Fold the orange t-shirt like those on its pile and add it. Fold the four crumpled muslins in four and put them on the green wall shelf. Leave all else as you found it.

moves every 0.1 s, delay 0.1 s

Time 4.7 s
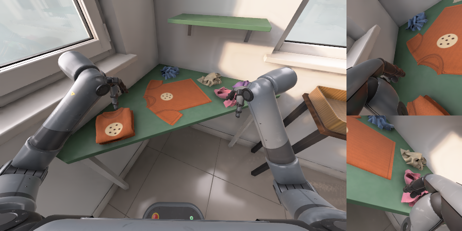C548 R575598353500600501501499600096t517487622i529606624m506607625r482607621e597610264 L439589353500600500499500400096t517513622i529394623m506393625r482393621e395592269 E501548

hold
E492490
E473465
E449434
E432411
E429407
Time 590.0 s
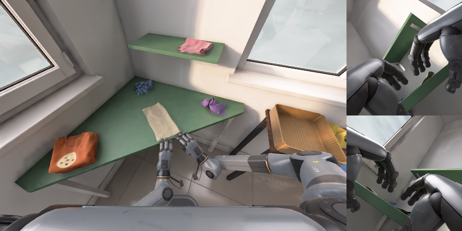C551 R511657328440548565467412535064t517507624i527587625m506587624r484587621e607594274 L492657320494548588493587452062t517493623i527414625m506414624r484413621e426622216 E500550

R493501511 L492501510
R494501511 L494501510
R494501512i500501500 L494501511
R494501513 L494501513
R494501514 L494502514
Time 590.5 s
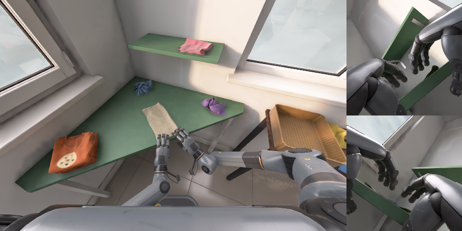C551 R508658334440548565467412535073t517502624i528591625m506591624r483592621e603596277 L489658326494548588494588452072t516497623i528409625m506409624r483408621e425622219 E500550

R494502515 L494502515
R494502515 L494501515
R495502513 L495501513
R496503510 L496503511
R497506506 L497506507
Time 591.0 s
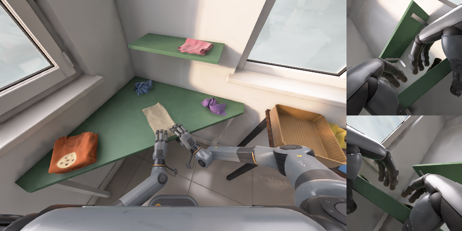C551 R505659342440548565467412535073t517502624i528591625m506591624r483592621e599597280 L486659333494548588494588452072t516497623i528409625m506409624r483408621e425623223 E500550

R499509504 L498508504
L499506501
R500502500
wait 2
Rr500499500
R500501500 L500501500
R500503500r500499501 L500502500
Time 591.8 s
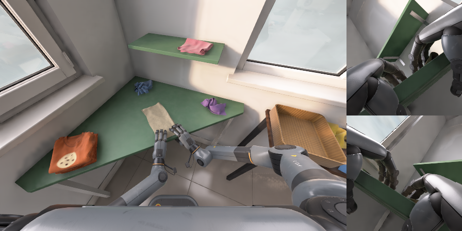C551 R504662343440548565467412535073t517502624i528591625m506591624r483592621e597598280 L485662334494548588494588452072t516497623i528409625m506409624r483408621e426623224 E500550

R500503500 L501503500
R500503500 L501503500
R500502500r500499500 L500502500
R500502500 L500502500
R500503500 L500502500
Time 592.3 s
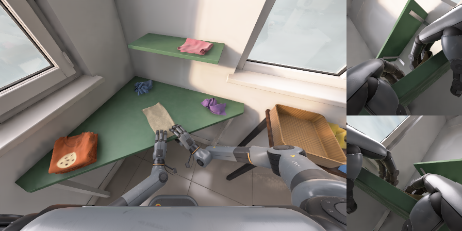C551 R504663343440548565467412535073t517502624i528591625m506592624r483592621e596599280 L485663334494548588494588452072t516497623i528409625m506409624r483408621e426623225 E500550

R500503500r500499499 L500502500
R500500500 L500500500
R500499500i500499500
Rm500498501
Ri500499500
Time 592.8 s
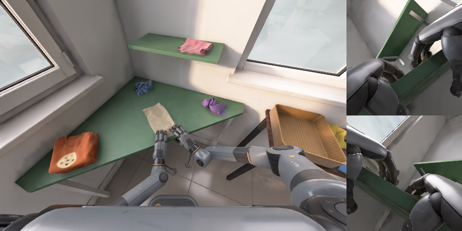C551 R504663343440548565467412535073t517502624i528592625m506592625r483591620e596599280 L485663334494548588494588452072t516497623i528408625m506409624r483408621e426623225 E500550

Ri500499500
Rm500499500
Rr500500501
L500501500
R500501500 L500502500
L500502500
L500502500
R501501498 L501502499
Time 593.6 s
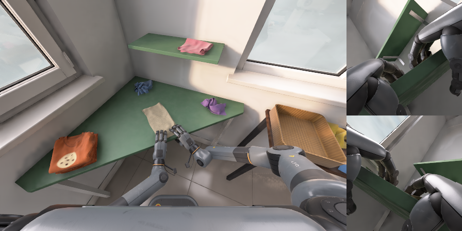C551 R504663343440548565467412535073t517502624i528591625m506592625r483592621e596599280 L485664334494547588495588452073t516497623i528407624m506409624r483408621e426624225 E500550

R502501496m500498499 L501501497
R503501493 L502501494i500503500
R503500491r500500499 L503501491
R503500490m500498500 L504501490i500504500
R504500490 L504501490i500505501m500501501
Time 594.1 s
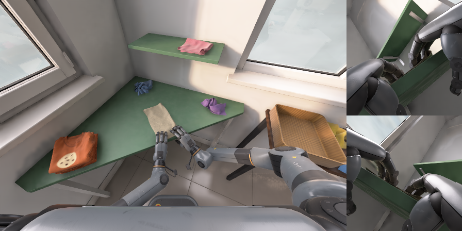C551 R506663340440548565467412535073t517502624i528592625m506592624r483592621e598599278 L486664331494547588495588452074t516498623i528407624m506408624r483408621e427623223 E500550

R504500491r500499500 L503501490
R503501491 L503501491
R503501491 L503501492i499505501
R503500492m500498501 L503501492i499506501
R503500492i500499501 L503501492m500502499
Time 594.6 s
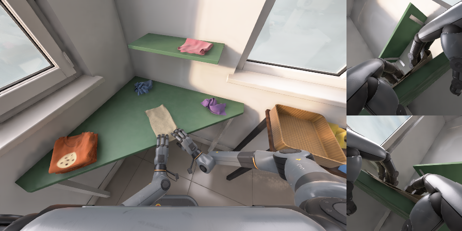C551 R508664335440548565467412535073t517502624i528592625m506592624r483592621e600599276 L488664327494547588495588452074t516498623i528407625m506408625r483408621e427623221 E500550

R503500492r500500501 L503501492
R502500495 Li499506500
Ri500498500 L501502498
L500502499i499506500
hold
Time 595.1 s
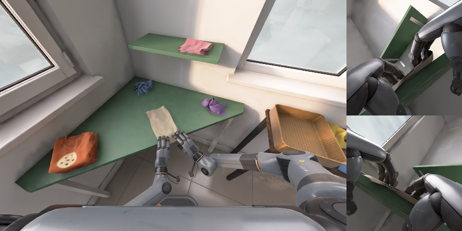C551 R509663332440548565467412535073t517502624i528591625m506591625r483592621e601598275 L489664324494547588495588452072t516498623i528408625m506409624r483408621e427623220 E500550

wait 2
R499498501t500504500i500497500m500495500r500497500 L500499499499500501500t500494500i500502500m500505500r500504500
R499495501 L500495499i500501500
R499493502t500504500i500497500m500495500r500496499 L500493499499501501500t500494500m500505500r500504500
R499493502t500504500i500497500m500495500r500496500 L500493500t500495500i500499500m500505500r500505500
R499494502t500504500i500497500m500495500r500496500 L500494500t500495500m500505500
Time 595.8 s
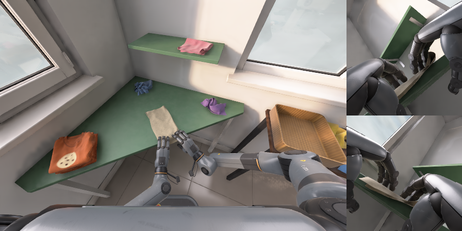C551 R508661332440548565467412535065t517506624i527588625m506586625r484588621e602597275 L489662324494548587493587451063t517492623i528410625m506414624r484412621e426622218 E500550

R499495502t500504500i500497500m500495500r500495500 L499495501t500495500m500505500r500505500
R499495502t500504500i500497500m500495500r500495500 L498495502t500496500m500505500r500505500
R500495503t500504500i500496500m500494500r500495500 L498495503t500496500m500505500r500505500
R500496502t500504500m500494500r500495500 L498496502t500496500m500505500r500505500
R500496501t500504500i500496500m500494500r500495500 L499496501m500505500r500505500
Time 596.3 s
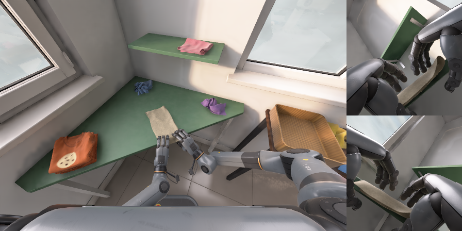C551 R508659334440548565467412535052t517512624i527583625m506578625r484581621e603596276 L489659325494548587493587451053t517485623i528409625m506422624r484420621e425622217 E500550

R501496501t500504500i500495500m500494500r500495500 L499496500t500497500m500505500r500505500
R501496500t500504500m500494500r500495500 L499496499t500497500m500505500r500505500
R501496499t500504500i500495500m500494500r500495500 L500496499t500497500m500505500r500505500
R501496498t500504500i499494500m500494500r500495500 L500496498t500497500m500505500r500505500e498499501
R501497498t500504500i499494500m500494500r500495500 L500497498t500497500m500505500r500505500
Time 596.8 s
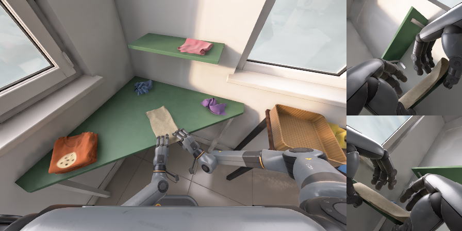C551 R508657334440548565467412535038t517518624i526576625m506569625r485573621e605594276 L488657324494548587493587451045t517481623i528409625m506430624r485428621e424621216 E500550

R501497498t500505500i499494500m500494500r500495500 L500497498t500497500m500505500r500506500
R501497499t500505500i499493500m500494500r500495500 L500497498t500497500m500505500r501506500
R501496499t500505500i499493500m500494500r500495500 L500496498t500497500m500505500r500506500
R501496499t500505500i499493500m500493500r500495500 L500496498t500497500m500505500r501506500
R501497499t500505499i499493499m500493499r500495500 L499497498t500497500m500505500r501506500
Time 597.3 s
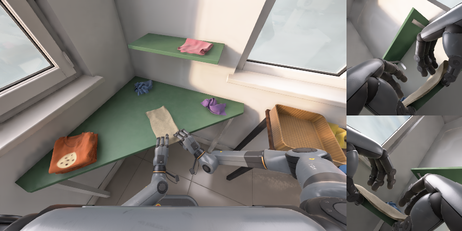C551 R509655333440548565467412535022t517524624i525566625m506559625r486566621e606593275 L488655323494548587493587451037t517477623i528409625m506438624r486437621e424621215 E500550

R501497499t500505500i499493499m500493499r500495500 L499497499t500497500m500505500r501506500
R501498499t500505500i499494500m500494500r500494500 L500498499t500496500m500505500r501506500
R501499499t500504500i500495500m500495500r500494500 L500499499m500505500r501506500
R501499499t500505500i500495500m500495500r501494500 Lt500496500m500505500r501506500
Rt500505500i499494500r501494500 L499499499t500497500m500505500r501506499
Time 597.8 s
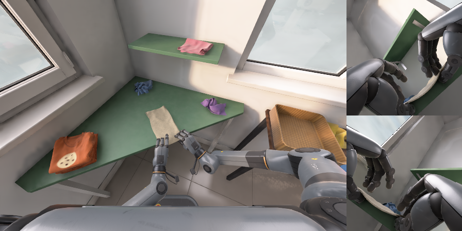C551 R509654332440548565467412535006t517531624i524556625m506550625r487557621e607593275 L488654323494548587493587451029t517472624i528409625m506445625r487446621e423621215 E500550

Rt500505500i499495500r501494500 Lt500496500m500505500r501506499
Rt500506500i499494499r501494499 Lt500496500m500505500
Rt500507500i500495499r500495499 Lt500496500m500504500r500502500
Rt500508499 Lt500496500
Rt501509497i500495498m500497498r500498500 Lt500496500
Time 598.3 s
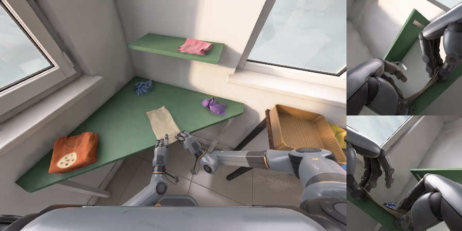C551 R510654332440548565467412535000t517535625i524551625m506549626r487549621e607593275 L488654322494548587493587451020t517467624i528409625m506452625r487453621e423620214 E500550

Rt502520493i499488496m500493496 Lt500496500
Rt504530487i499483492m500490494 Lt500495500
Rt504533486i499482492m500489494 Lt500495500
Rt504532486 Lt500494499
R501502499 Lt500493499
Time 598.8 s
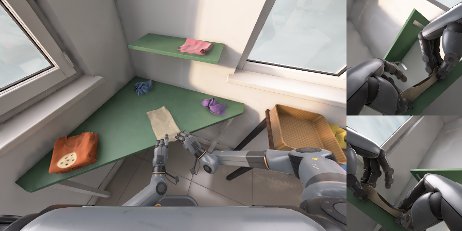C551 R509653332440547565468412534000t516537624i524551625m506550626r487548621e607593275 L488654323494548587493587451016t517463624i528409625m506451626r487452621e423621215 E500550

Lt500493499
hold
Lt501488496i499507500m500506497r499485500
Lt502478491i499513500m500509495
Lt503470485i499518499m500512493r499488500
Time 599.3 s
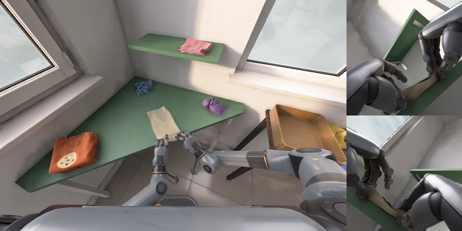C551 R510653332440547565468412534000t516537624i524550625m506550626r487548621e607592275 L488654323494548587493587451008t518457624i527415625m506449626r486442621e423621215 E500550

R501501500 L500499500t502474488m500511494r500497500
Lt501480491r500501500
R500501500 L500499500r500502500
R500501500 Li500503500r500502500
Lt499489494i500504499r500502500
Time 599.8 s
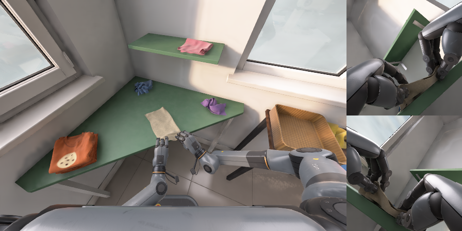C551 R509653332440547565468412535000t516537624i524550625m506550626r487548621e607592275 L488653322494548587493587451000t521442618i526425624m506450626r486440621e423620214 E500550

Lt499488494i500505499m500511494
hold
Lt499488493i500505499
Lt499487493i500506499r500501500
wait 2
L500498501t499492495m500508495r500499500
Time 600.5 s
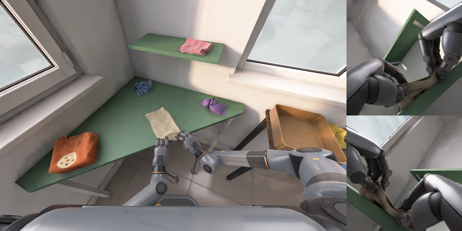C551 R509653332440547565468412535000t516537624i524550625m506550626r487548621e607592275 L488653322494548587493587451000t522439618i526425624m506451625r486442621e423620214 E500550

L500497503t497509502i500505500m500496499r499493501
L500496503500499499500t496527505i500503500m500485500r499491500
L500496503t495539506i500501500m500472502r499487500
L500496503t495538504m500476500
L501496503t497524501m500486499r499493500
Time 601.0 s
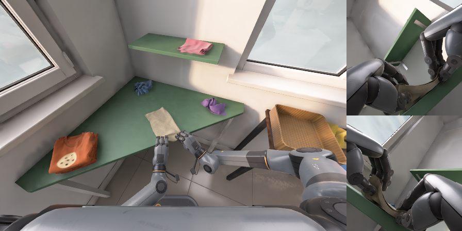C551 R510653332440547565467412535000t516537624i524550625m506550626r487548621e607592275 L488652324494548587494587451021t518467623i526427624m506432626r485431621e424621214 E500550

Lt499509500m500498499
Lt500501500
hold
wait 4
Lt500495500i500504500m500505500r500505500
hold
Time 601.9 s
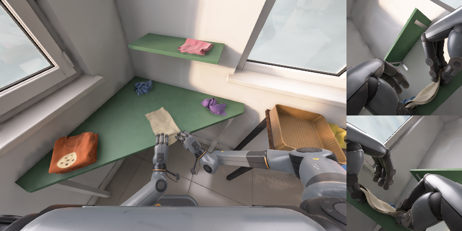C551 R510653332440547565467412534000t516537624i524550625m506550626r487548621e607592275 L488651324494548587494587451038t516481623i526426624m506426624r485426621e424621215 E500550

L499501499501500500500m500505500r500505500
Lt500497500i500503500m500505500r500505500
L500501499t500497500i500503500m500505500r500505500
L500501499t500497500i500503500m500505500r500505500
L500501499t500496500i500503500m500505500r500505500
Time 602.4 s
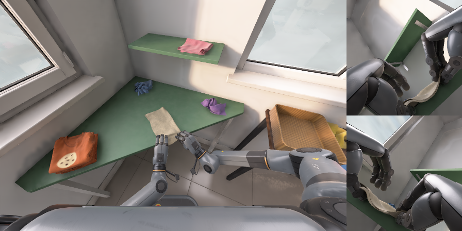C551 R510653332440547565467412535000t516537624i524550625m506550626r487548621e607592275 L488651324494547588494588452025t517475623i525432624m506435624r486435621e424621215 E500550

L500502499i500503500m500505500r500505500
L500502499t500496500i500503500m500505500r500505500
L500502498t500496500i500503500m500505500r500505500
Lt500496500i500503500m500505500r500505500
L499502499t500496500i500503500m500505500r500505500
